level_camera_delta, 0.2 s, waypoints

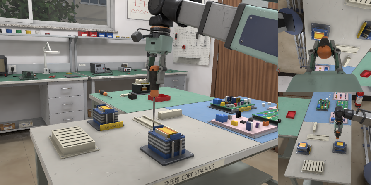R 54 94 725, -8 99 -7, -67 0 75, 32. Base. Camera 343, 0 19 98, 100 -2 0

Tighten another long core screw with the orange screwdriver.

R496503507500426500468 B500500500
